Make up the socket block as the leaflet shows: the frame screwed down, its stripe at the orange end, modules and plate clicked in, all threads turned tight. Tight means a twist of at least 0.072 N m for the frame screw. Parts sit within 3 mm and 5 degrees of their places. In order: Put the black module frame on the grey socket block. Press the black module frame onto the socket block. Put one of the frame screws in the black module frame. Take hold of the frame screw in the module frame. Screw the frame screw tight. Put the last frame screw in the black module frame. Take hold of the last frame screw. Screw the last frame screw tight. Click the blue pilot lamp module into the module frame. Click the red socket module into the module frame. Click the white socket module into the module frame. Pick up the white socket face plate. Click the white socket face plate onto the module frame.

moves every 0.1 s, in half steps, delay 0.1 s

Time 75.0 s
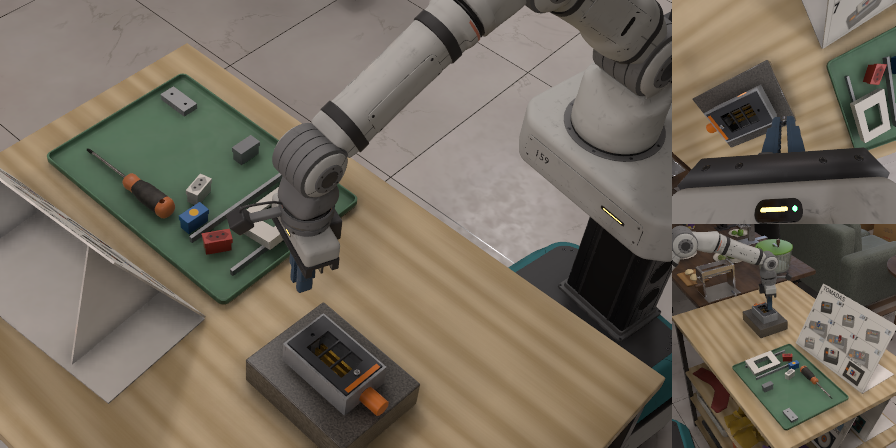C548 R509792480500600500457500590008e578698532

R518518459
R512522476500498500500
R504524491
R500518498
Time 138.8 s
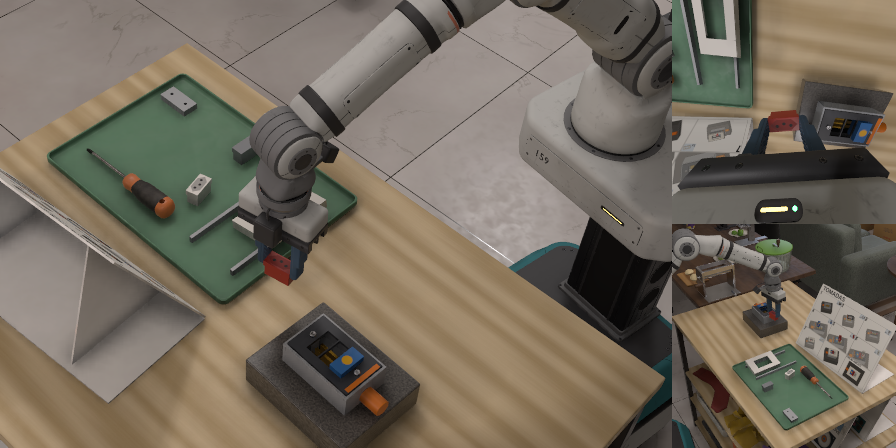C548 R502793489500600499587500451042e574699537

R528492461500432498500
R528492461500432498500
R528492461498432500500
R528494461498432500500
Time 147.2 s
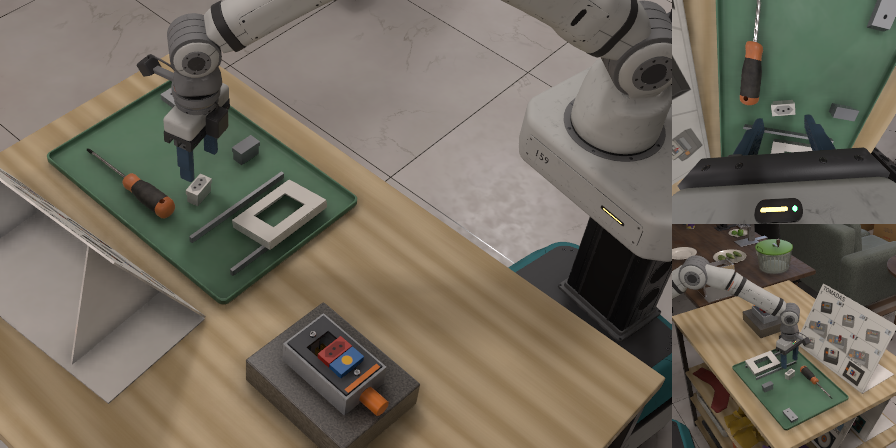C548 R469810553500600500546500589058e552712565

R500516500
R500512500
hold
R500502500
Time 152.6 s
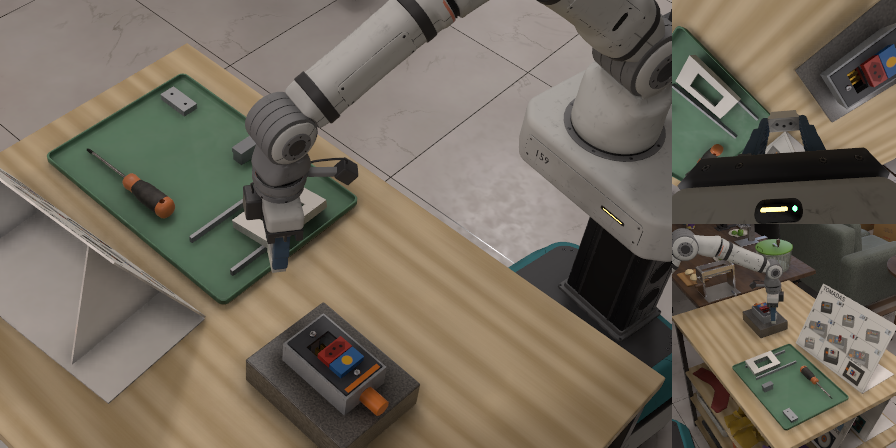C548 R501793495500600500512500401042e574697540

R531492448500568500500
R529492447500568500500
R529494447500564500500
R529494447500560500500
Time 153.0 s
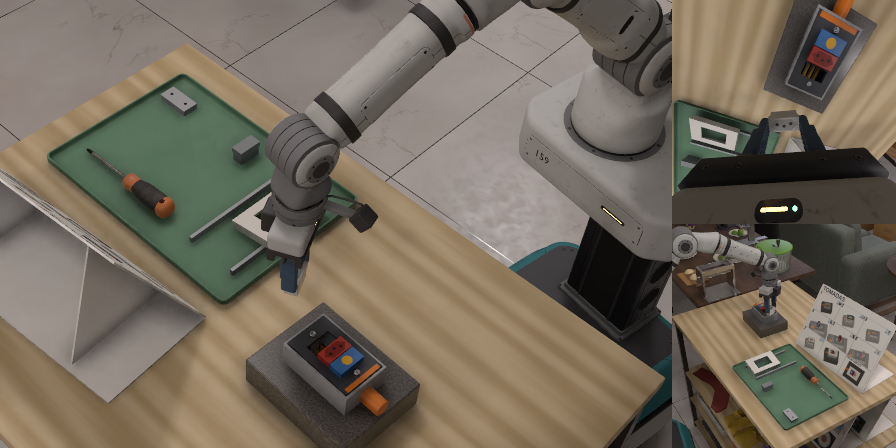C548 R507791484500600500464500407042e577698535

R531498450500548500500
R528502451498536500500
R525510457498524500500
R521516464500514500500
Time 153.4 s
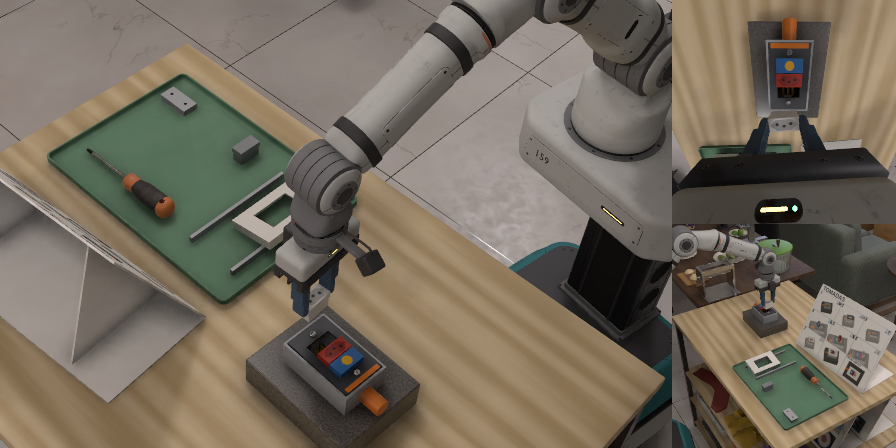C548 R513791473500600500433500426042e579699529

R514522477500506500500
R507522489
R500516498
R500510500
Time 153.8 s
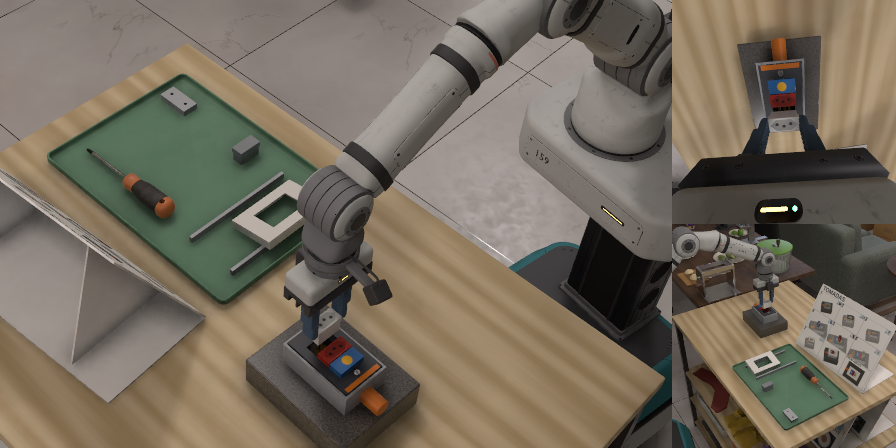C548 R516795467500600500428500431042e580702526

R500506500
hold
hold
hold
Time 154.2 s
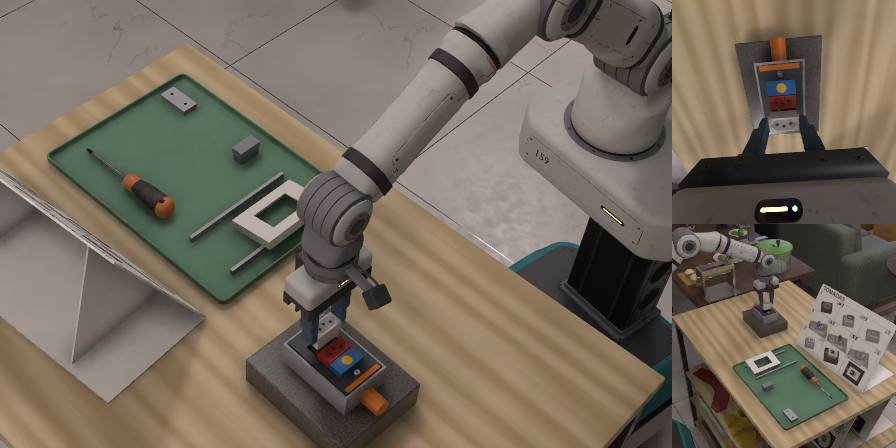C548 R516797467500600499428500430042e579702525

R500502502
R500506502
R500510502
R500512500
R502512500
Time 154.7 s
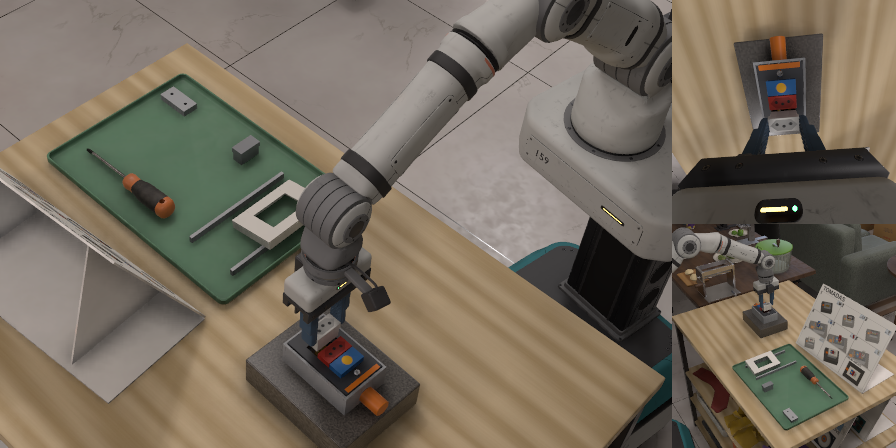C548 R516798467500600500428500430042e579703525

R502512500
R500510500
R500508500
R500508500
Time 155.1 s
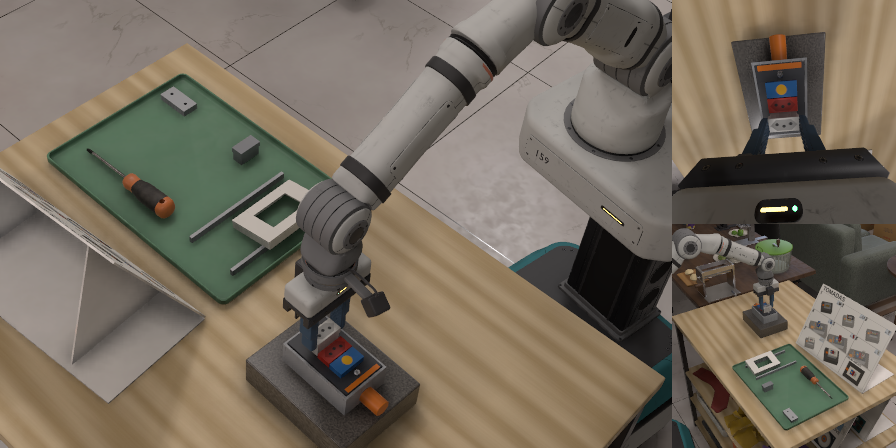C548 R516801467500600500428500430042e579703525

R500508502
R500510502
R500512502
R500516500
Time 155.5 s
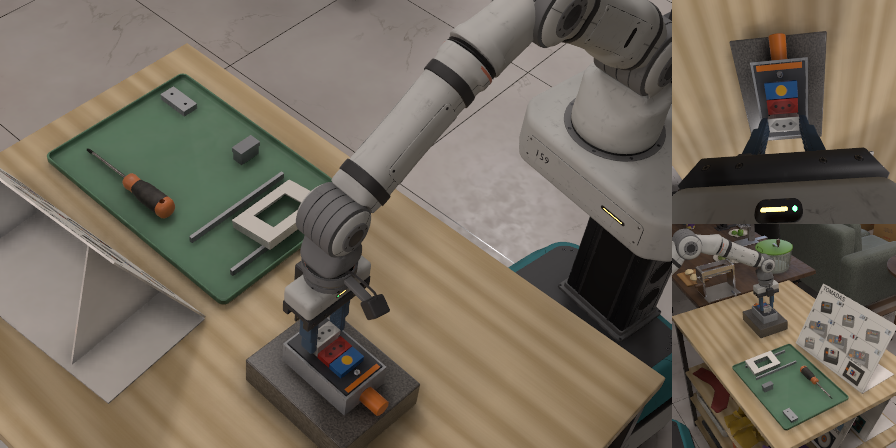C548 R516802467500600499428500430042e578704525

R500516500
R500514500
R500518500
R500520500
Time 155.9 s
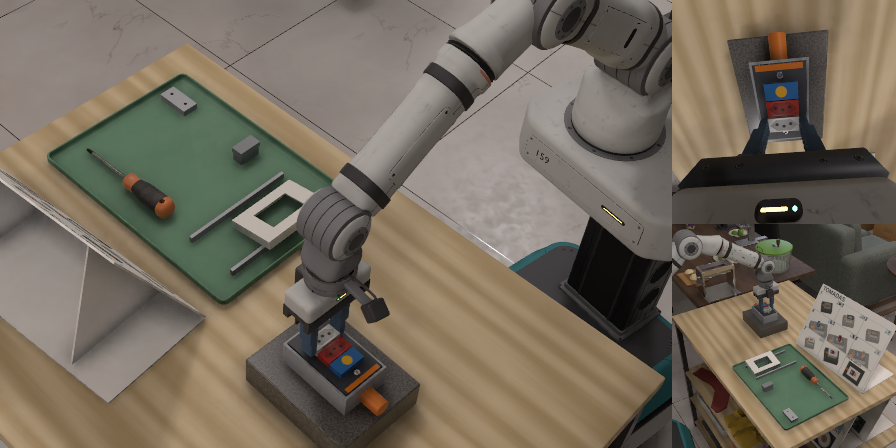C548 R516804467500600499428499430042e578705524

R500524500
R500520500
R500516500
R500514500
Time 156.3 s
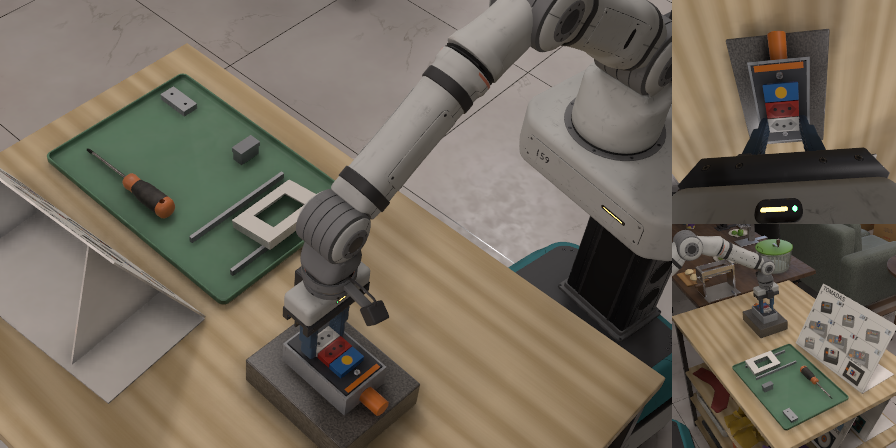C548 R516805467500600499428500430042e578705524

R500508500
R500504500
R500498500
R500496500
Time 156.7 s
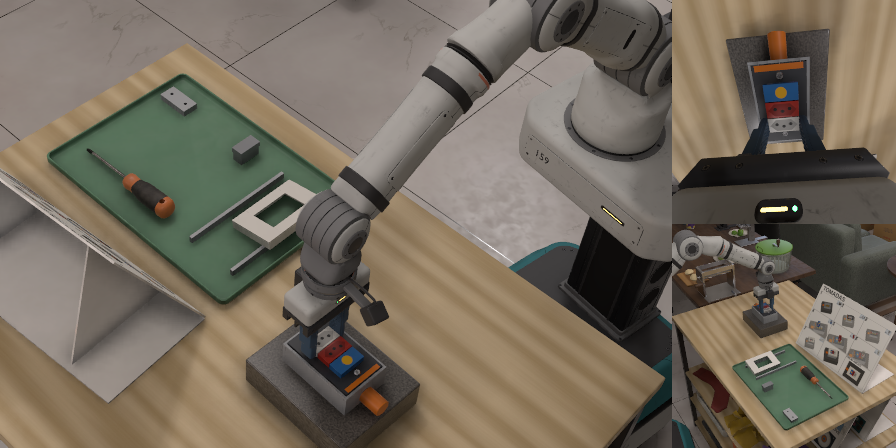C548 R516805467500600500428500430042e578705524

R500494500
hold
hold
R500498500
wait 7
R500500500500500500513
hold
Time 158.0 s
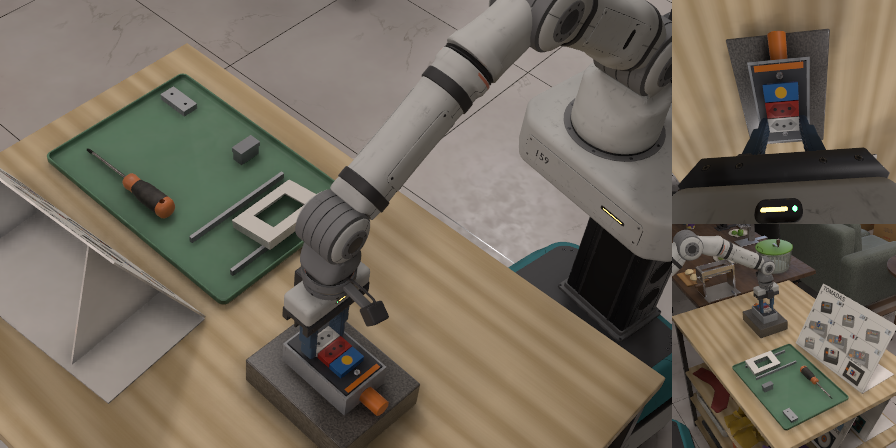C548 R516805467500600500428500430042e578705524

hold
hold
R502498500
R502484500
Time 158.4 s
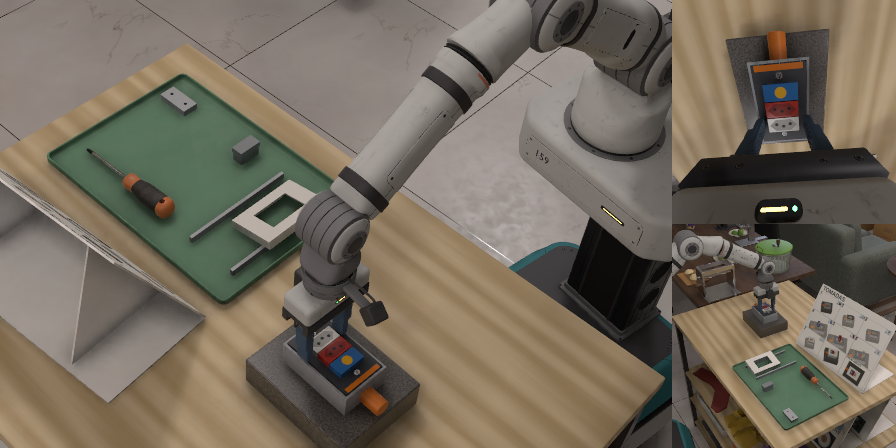C548 R516805467500600500428500430055e578705524

R499466504500500500540
R493448527500494502540
R486442556500482502532
R480458584498464501500
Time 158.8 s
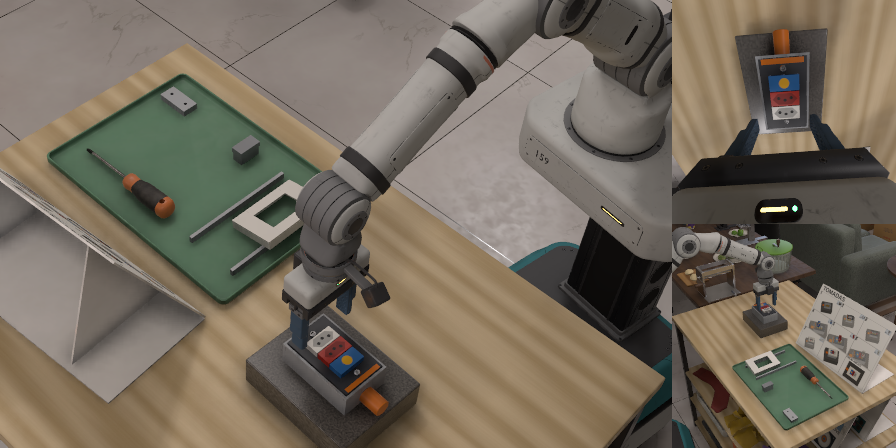C548 R515797471499600499431499428077e579702526

R474482599496446501500
R473500603493436502500
R475506603493434502500
R475510603494434501500
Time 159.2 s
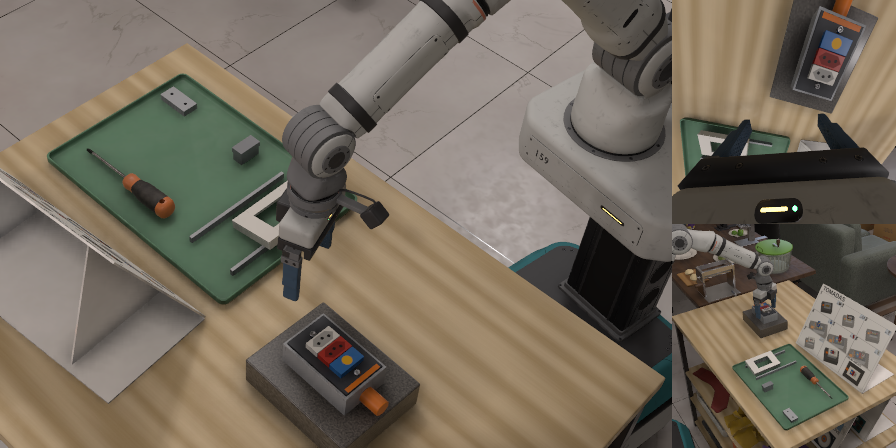C548 R510794491499600495464495407095e580693539

R475512601494434501500
R475512601494434501500
R477510602494432499500
R477512602495432497500
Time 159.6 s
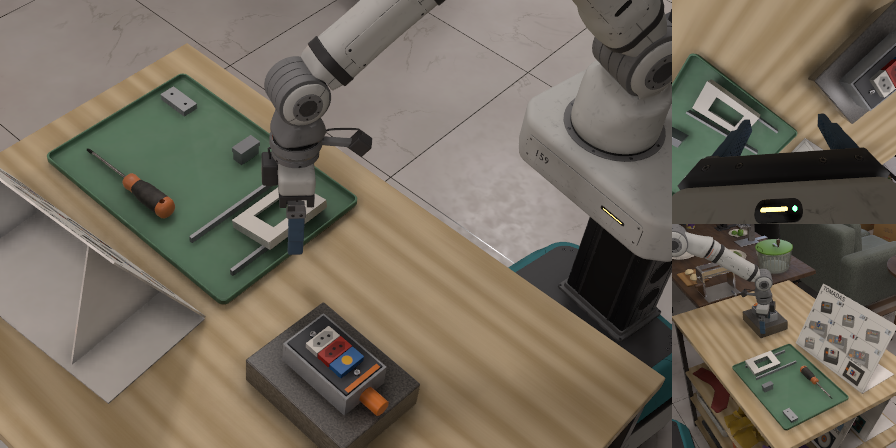C548 R505796513502599489512489401095e577689550

R478518600495436497500
R480522590495440497500
R485524579497446497500
R488532565499458498500
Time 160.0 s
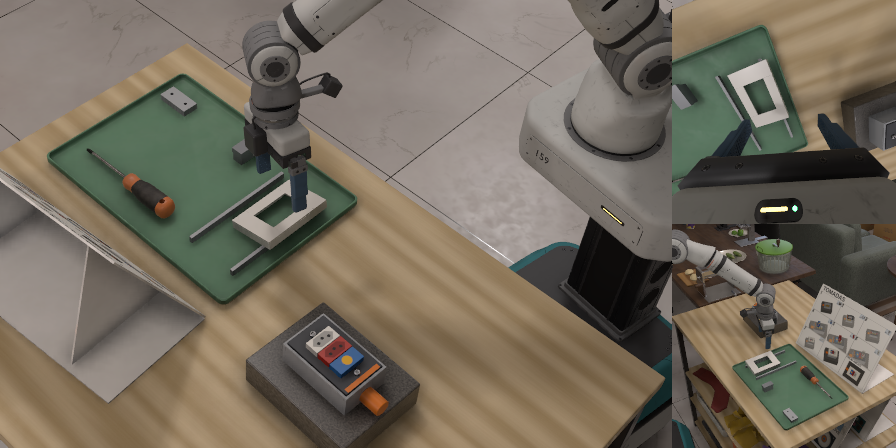C548 R500800534509599487555484418095e571691560

R494540552499470498500
R498544533498480500500
R501546515500490500500
R503538503
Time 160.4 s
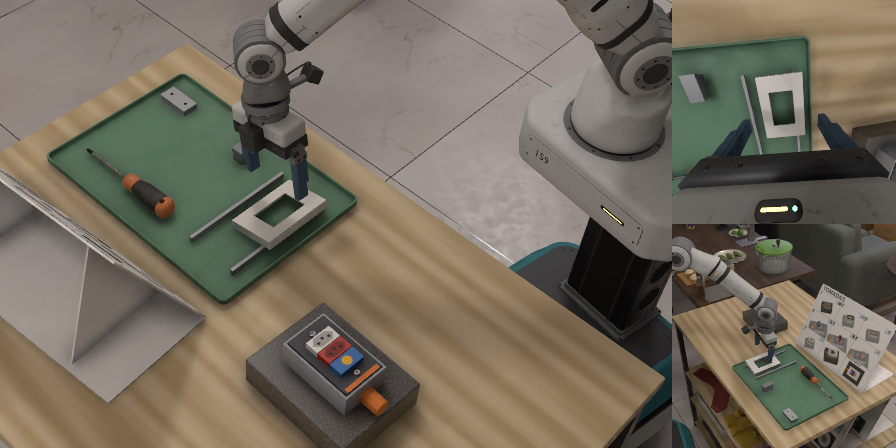C548 R499809543513598488570482431095e566695564

R504528499
R502516499
R502510499
R500506498
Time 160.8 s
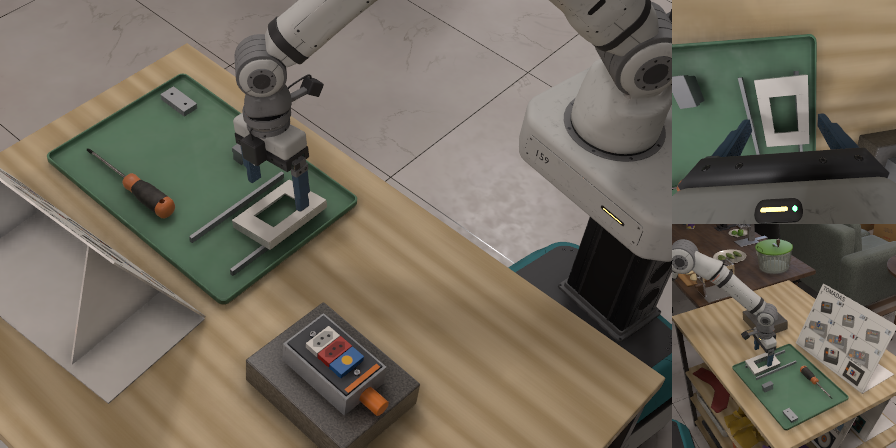C548 R500814543513598489570483431095e563698564

R500504500
hold
hold
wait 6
R501510496
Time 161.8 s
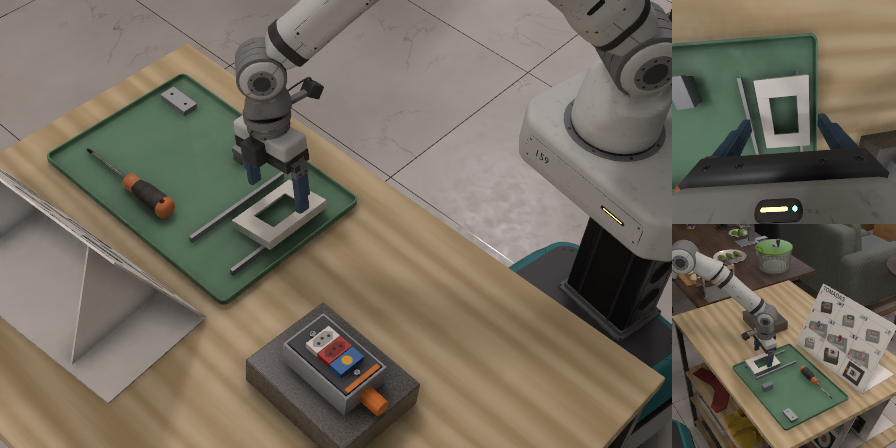C548 R500815543513598489570483431095e563698563

R501522494498498500500
R504532493
R503532495498500501500
R505526495498500501500
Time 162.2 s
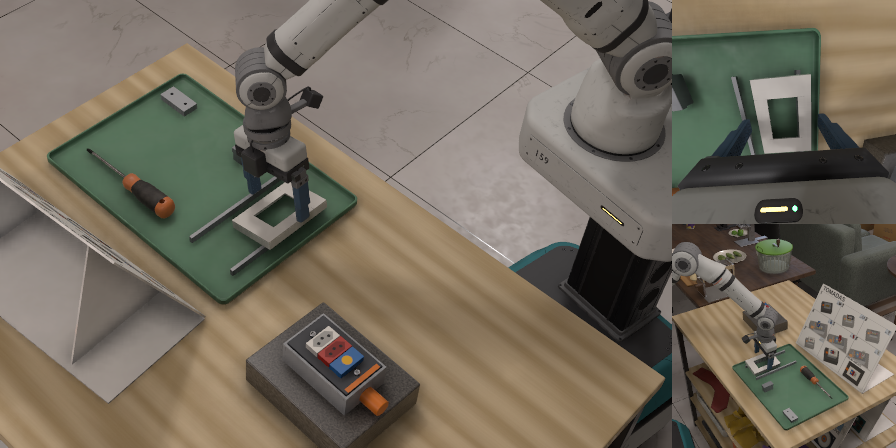C548 R500820542513598488571482432095e561700563

R503518497
R502512499
R502508500
R502504500
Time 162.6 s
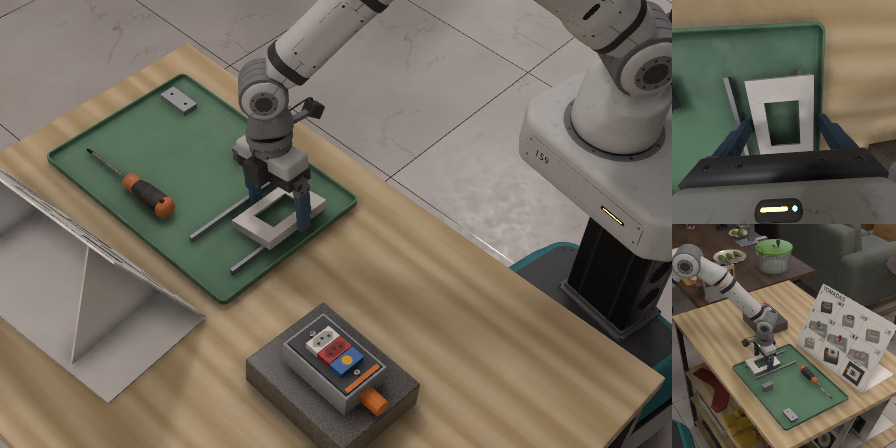C548 R501824541513598487571482432095e560702562

R500502500
R500500500500500500460
R500500500500500500460
R500500500500500500460
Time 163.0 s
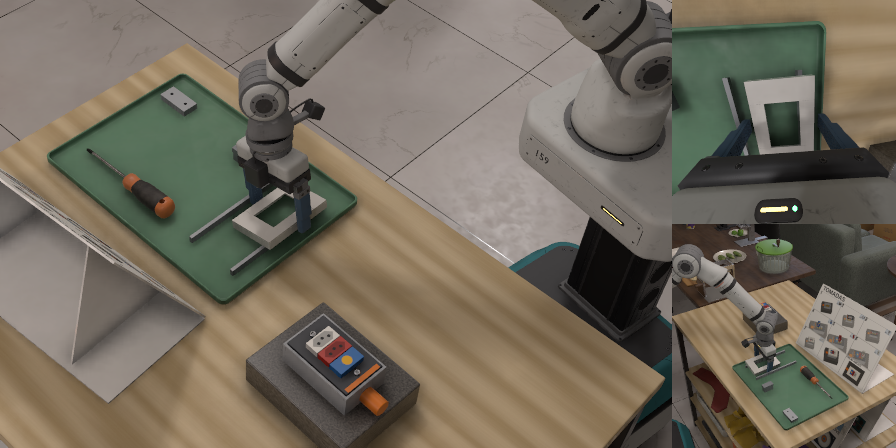C548 R501824541513598487571482432095e560703562

R500500500500500500460
R500500500500500500460
R500500500500500500490
R500500500500500500490
R500500500500500500490
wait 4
R500484502
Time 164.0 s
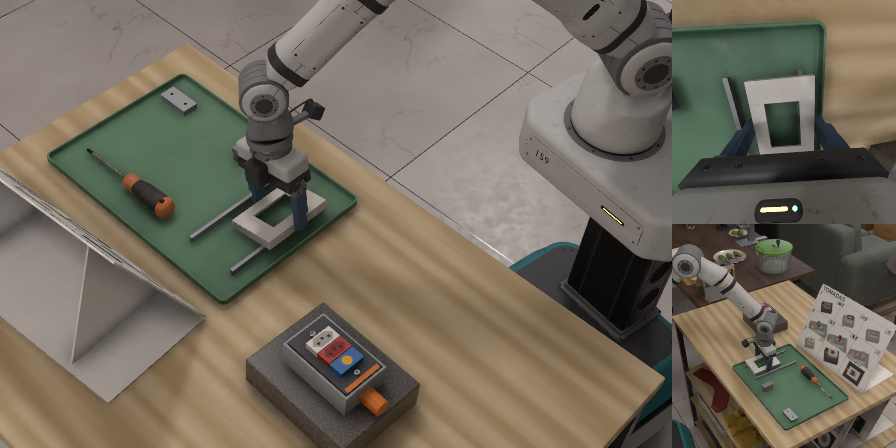C548 R501824541513598487571482432081e560703562

R497466503
R494440501500494500500
R494420490500486500500
R503412462501468502500
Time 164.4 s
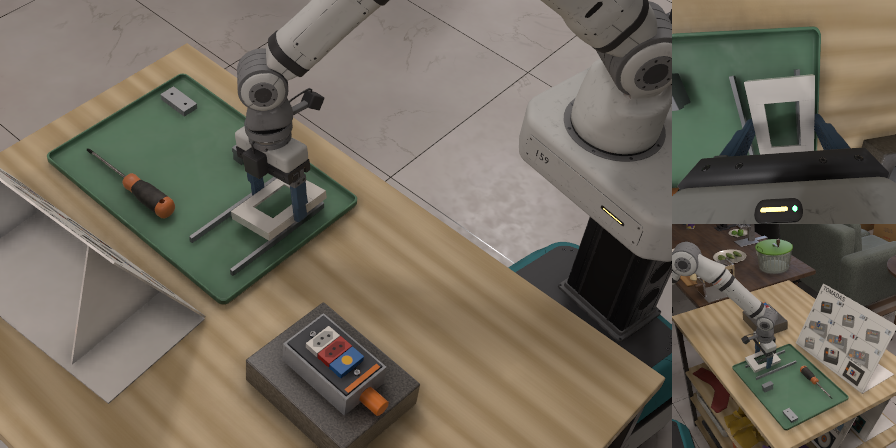C548 R500817541513598487572482433081e562700563

R515420432505450505500
R525442407504438507500
R528462394502434507500
R531476390502434507500
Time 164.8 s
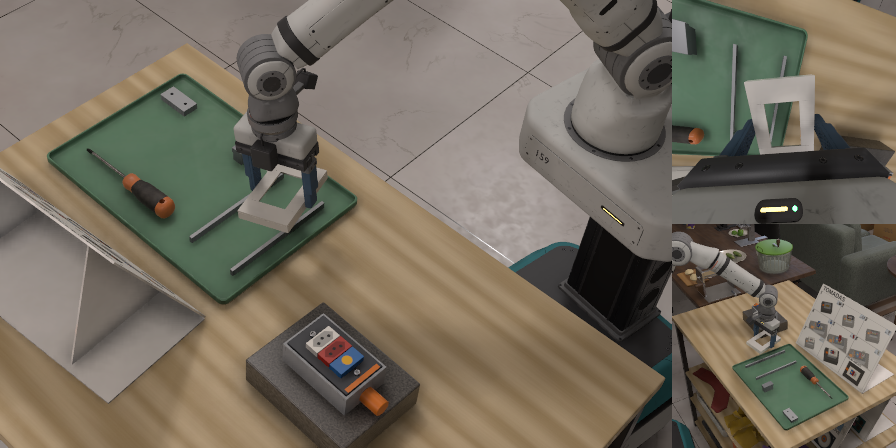C548 R503801528512599494591486460081e570693556

R531482388501434506500
R532484386500434508500
R530484386498436508500
R531484388498436508500
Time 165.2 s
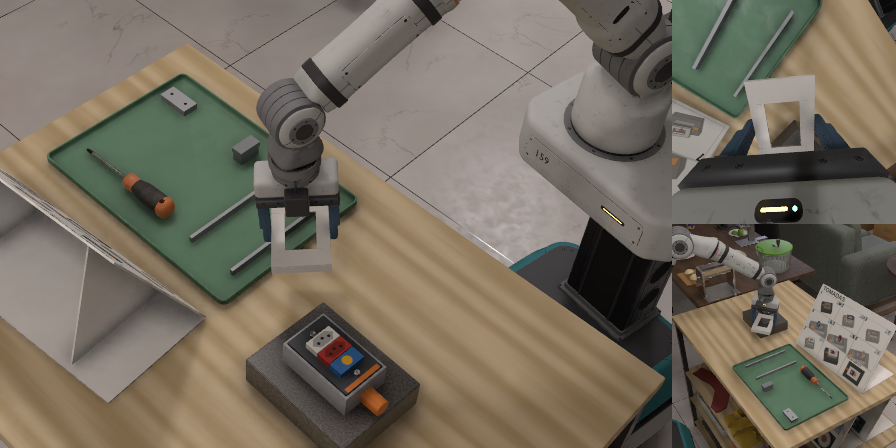C548 R509797504508600501599492508081e576694544

R531484390496438507500
R526488399497444505500
R524492411497452505500
R520498425497462503500
